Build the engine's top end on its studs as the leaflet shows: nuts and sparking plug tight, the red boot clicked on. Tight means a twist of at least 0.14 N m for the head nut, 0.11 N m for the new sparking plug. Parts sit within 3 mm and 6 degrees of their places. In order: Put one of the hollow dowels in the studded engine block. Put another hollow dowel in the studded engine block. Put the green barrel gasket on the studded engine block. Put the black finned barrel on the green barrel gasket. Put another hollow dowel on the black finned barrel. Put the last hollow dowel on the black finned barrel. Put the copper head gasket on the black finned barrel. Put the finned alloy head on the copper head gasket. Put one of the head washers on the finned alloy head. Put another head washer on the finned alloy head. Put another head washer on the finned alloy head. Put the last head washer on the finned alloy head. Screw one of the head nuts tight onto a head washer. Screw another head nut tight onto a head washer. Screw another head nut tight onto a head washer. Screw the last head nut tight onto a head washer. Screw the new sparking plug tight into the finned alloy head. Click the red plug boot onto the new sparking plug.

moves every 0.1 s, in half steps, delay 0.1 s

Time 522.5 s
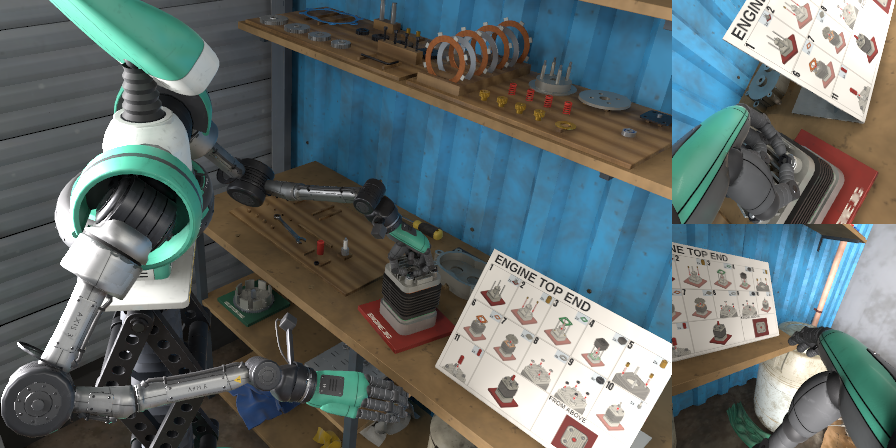C532 R524720456547581536588460474096t515479618i521615619m504616620r488616616l472611597e402681413 L551719549502600497400502502006t518469606i519441608m507455564r490458557l478458552e455688595

Lt500501500i500496500m500501502r500500502l500500501
L498498501t500499500m500501505r500502503l501502503
L487498509501500502500i499498500m500501507r501503504l500501503
L475500514504500505500m500500506r501502504l501502504
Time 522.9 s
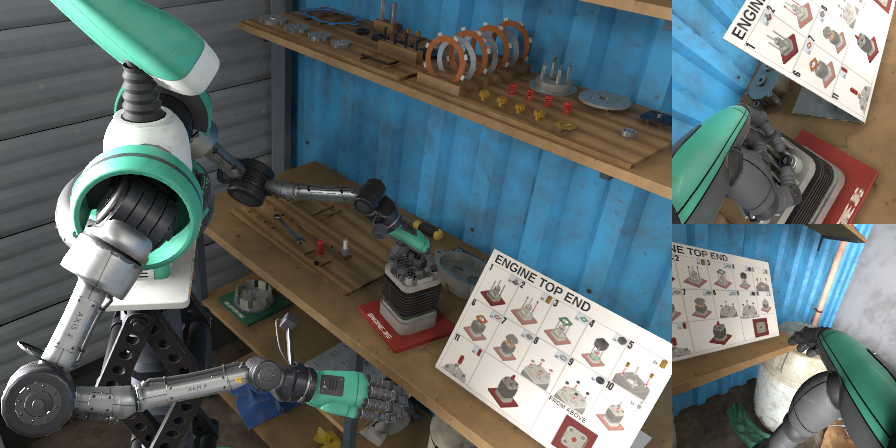C532 R524720456547581536588460474096t515479618i521615619m504616620r488616616l472611597e402681413 L551718549502600497400502502009t518471606i519437608m507456567r490458559l478459553e455688595

L481500503m500500505r500502503l501502503
L494500487r500500502l501501503
L498500476501500502500i501503499r500500502
L495502470i501504499
